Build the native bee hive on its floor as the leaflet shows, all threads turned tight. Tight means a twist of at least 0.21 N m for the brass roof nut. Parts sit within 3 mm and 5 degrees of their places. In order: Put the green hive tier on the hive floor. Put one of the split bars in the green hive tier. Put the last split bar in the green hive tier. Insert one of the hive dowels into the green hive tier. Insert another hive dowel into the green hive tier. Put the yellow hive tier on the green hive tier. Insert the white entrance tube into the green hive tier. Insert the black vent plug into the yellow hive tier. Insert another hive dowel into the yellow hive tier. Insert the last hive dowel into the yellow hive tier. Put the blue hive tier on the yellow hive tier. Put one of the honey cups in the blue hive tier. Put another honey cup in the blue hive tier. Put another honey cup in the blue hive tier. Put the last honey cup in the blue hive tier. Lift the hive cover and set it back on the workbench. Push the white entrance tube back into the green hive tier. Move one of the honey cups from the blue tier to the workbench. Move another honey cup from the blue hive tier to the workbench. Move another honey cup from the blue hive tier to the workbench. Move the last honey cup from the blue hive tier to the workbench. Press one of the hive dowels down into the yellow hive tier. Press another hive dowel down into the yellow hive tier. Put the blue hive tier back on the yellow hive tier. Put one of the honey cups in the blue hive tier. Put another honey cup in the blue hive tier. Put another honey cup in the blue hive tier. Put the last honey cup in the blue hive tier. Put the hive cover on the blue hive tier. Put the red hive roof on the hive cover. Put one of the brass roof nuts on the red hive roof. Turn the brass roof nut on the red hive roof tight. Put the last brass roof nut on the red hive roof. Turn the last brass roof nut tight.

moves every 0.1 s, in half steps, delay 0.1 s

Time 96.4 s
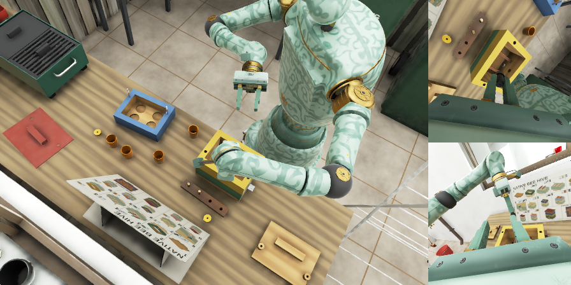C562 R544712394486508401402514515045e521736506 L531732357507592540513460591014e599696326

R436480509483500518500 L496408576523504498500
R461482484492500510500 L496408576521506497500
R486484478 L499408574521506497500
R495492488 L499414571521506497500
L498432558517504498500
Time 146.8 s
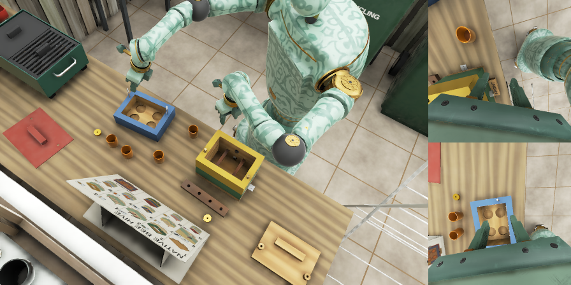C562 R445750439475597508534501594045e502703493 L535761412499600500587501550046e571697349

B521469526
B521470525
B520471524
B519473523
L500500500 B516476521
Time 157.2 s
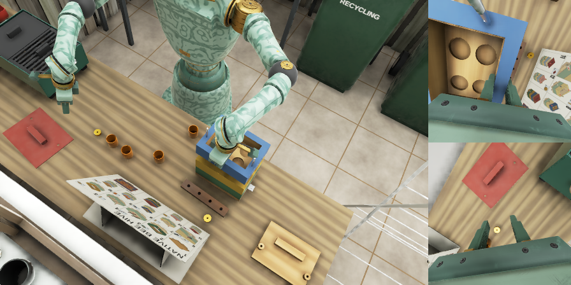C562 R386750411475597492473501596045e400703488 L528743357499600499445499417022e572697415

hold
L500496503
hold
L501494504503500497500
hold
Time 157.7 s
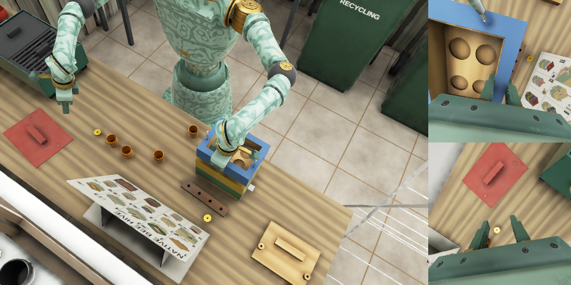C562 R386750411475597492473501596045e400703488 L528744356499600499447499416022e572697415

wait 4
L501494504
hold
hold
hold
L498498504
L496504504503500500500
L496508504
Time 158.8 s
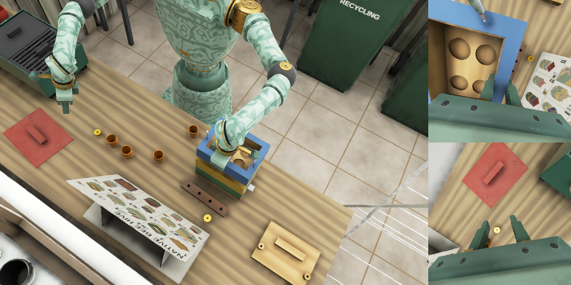C562 R386750411475597492473501596045e400703488 L528744357499600500447499415022e572697415

L500510503
L501512504
L501512504
L500514503
L501518504
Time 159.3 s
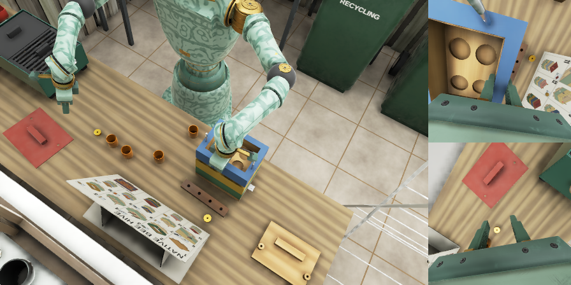C562 R386750411475597492473501596045e400703488 L528748357499600500446499416022e572699415

L501512504
L501506504
L503500503
L505496503
L507496502
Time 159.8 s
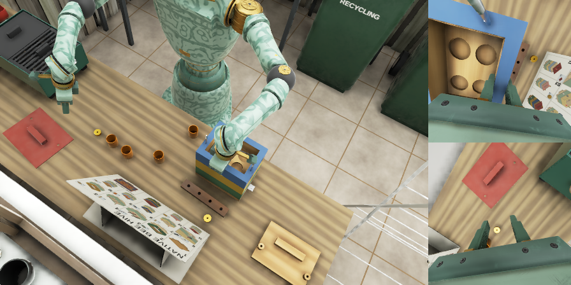C562 R386750411475597492473501596045e400703488 L528751357498600500446499416022e572701415

hold
L503496503
hold
hold
L501498504500500500524
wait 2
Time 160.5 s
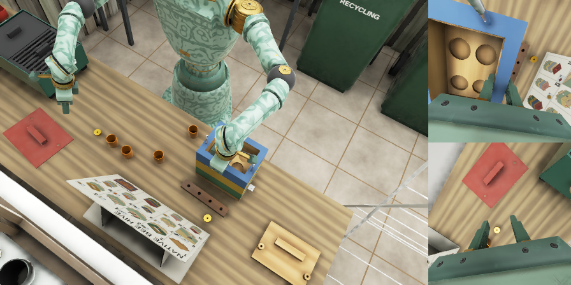C562 R386750411475597492473501596045e400703488 L528751357498600500446499416039e573701415

hold
R500488500 L500490500
R501466501 L501472501
R501450501 L500456503
R500450503 L497450503500502500500
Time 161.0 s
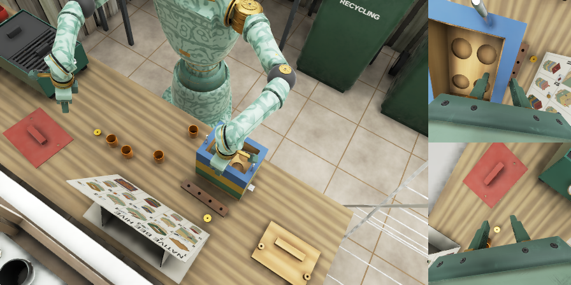C562 R386748411475597492473501596045e400702488 L528749357498600500446500416046e572700415

R499464501 L477450504497512500512
R499482501 L446450508495528497500
L418454517492540497500
L405460520492548497500
L400470523492550497500
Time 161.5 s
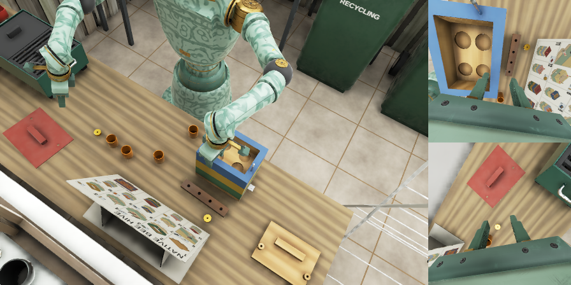C562 R386740412475597492473501596045e401698488 L518736359500600497433498426046e566693414

L398482524492550497500
L397494528490550498500
L396504531492550500500
L398510533493550498500
L399516534493550498500
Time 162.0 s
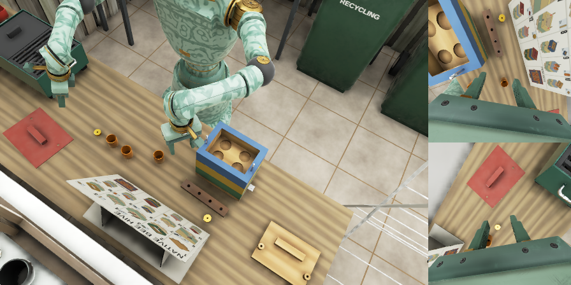C562 R386740412475597492473501596045e401698487 L492733365499599489407495464058e551690412

L400520536492548500500
L402526537493546501500
L403532536494546500500
L405534537494546500500
L406538539493546501500
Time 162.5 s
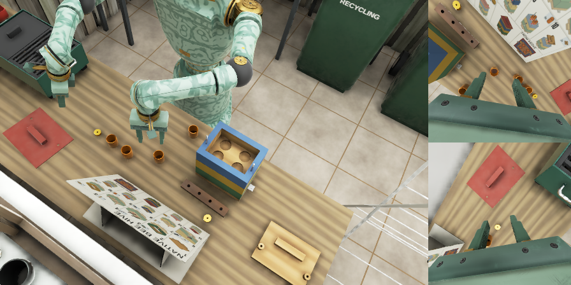C562 R386740412475597492473501596045e401698487 L466739374495599484400496507058e534693413

L410542541493544501500
L413548541493542501500
L414552542493542501500
L418556544494540503500
L424562544494538503500
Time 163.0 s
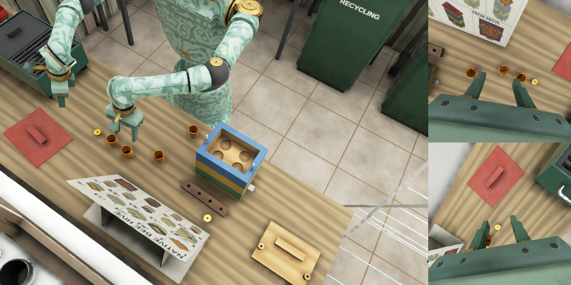C562 R386740412475597492473501596045e401698487 L442751384489598482411498545058e517699417

L428566543494536503500
L433568542494536503500
L447562534496528501500
L468552521497516503500
L487536509499508501500
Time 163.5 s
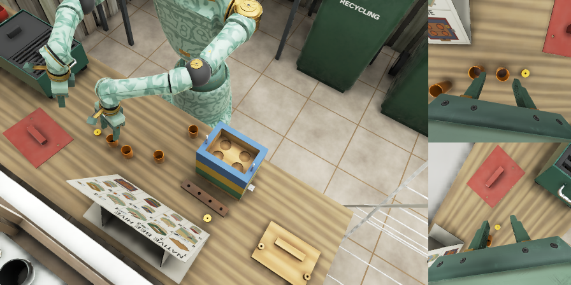C562 R386740412475597492473501596045e401698487 L424768395482597482429500571058e504710424

L496520504
L499506501
L500502500499500501500
hold
hold
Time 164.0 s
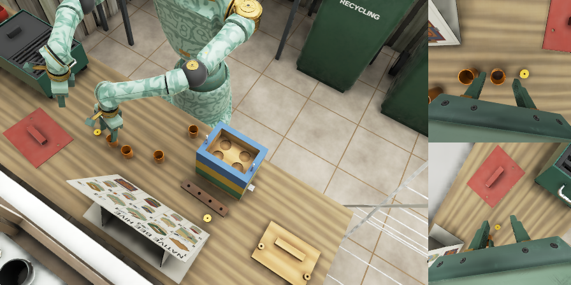C562 R386740412475597492473501596045e401698487 L421773396481596482432500574058e502713426

hold
hold
hold
L501498499
hold
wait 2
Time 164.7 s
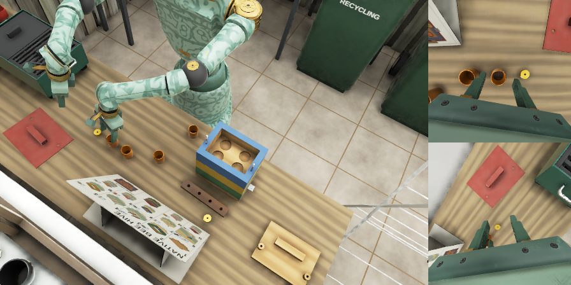C562 R386740412475597492473501596045e401698487 L422774396481596482432500574058e502713425

L501514501
L503530503501500499500
L503538503
L500534500
L501532501
L500528503
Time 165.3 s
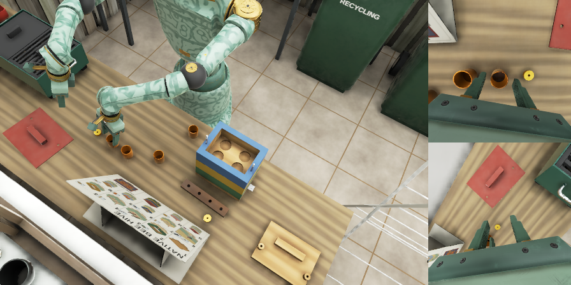C562 R386740412475597492473501596045e401698487 L422781396481597483432500573058e501717427

L500518503
hold
hold
hold
L501498499500500500479
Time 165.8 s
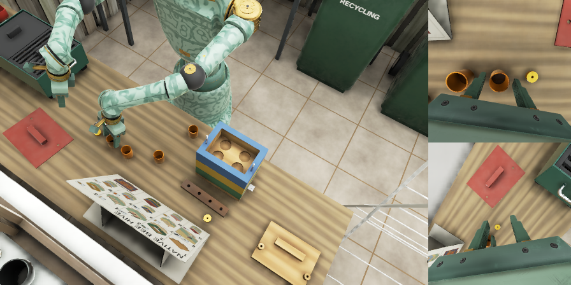C562 R386740412475597492473501596045e401698487 L422785396481597482432500574058e500719428

hold
hold
hold
R498498513500502497500
R494498532500504494500 L501496501500500500497
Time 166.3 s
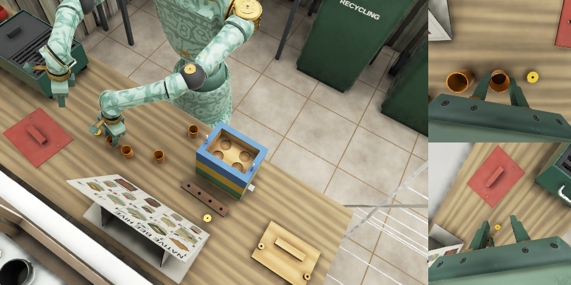C562 R386740412475597492473501596045e401698487 L422785396481597483432500574039e500719428

R486500556502508493500 L500478503
R482500573500510492500 L499450501
R480498580501510489500 L500420500
R482498581502510487500 L500398500
R483498571503510489500 L500386500
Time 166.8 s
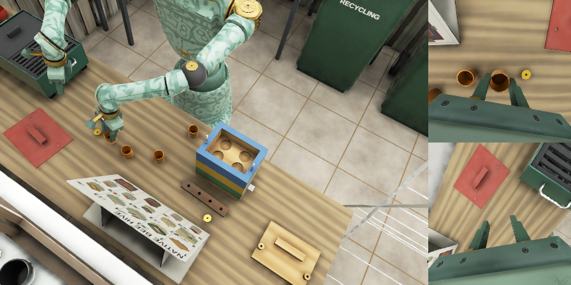C562 R382740428482598494480503598045e386698500 L422773396481597482432500574039e501714426

R487498557502508490500 L500384500
R492498536500506494500 L501396501500500500500
L501416501
L500444500
L500474500
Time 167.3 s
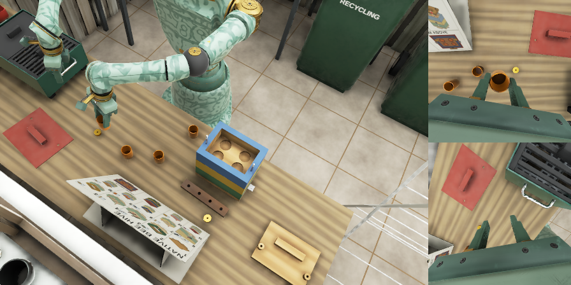C562 R379741438487599495486503599045e378698511 L422747396481597482432500574039e502699425

hold
hold
hold
B501501501
B504505505
B508511510
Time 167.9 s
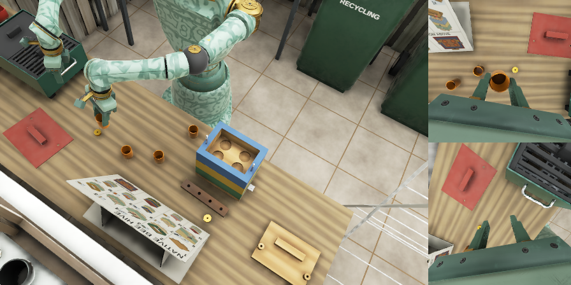C562 R380740437487599496485503599045e378698511 L422745396481597482432500574039e502697426

B511516514
B514520518
B516522520
B516523521
B515522520
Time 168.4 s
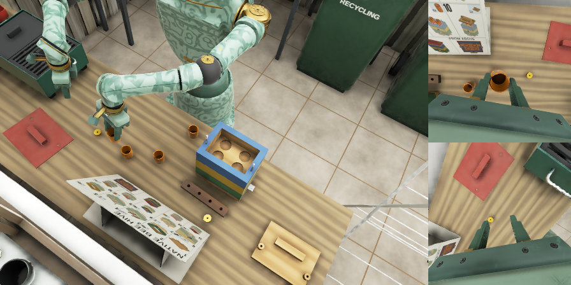C562 R391741419487599495480502598045e384698494 L435746380482597481428500569039e512697416

B514520518
B511516515
B508511510
B504505505
B502503503
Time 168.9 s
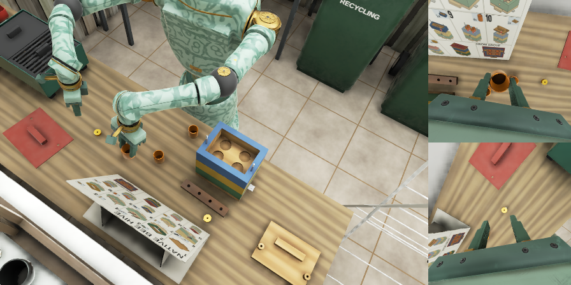C562 R402741403488599494474502597045e392698477 L449746367483597481424500565039e524697406

B504505505
B509509509
B513513513
B515517516
B516519518
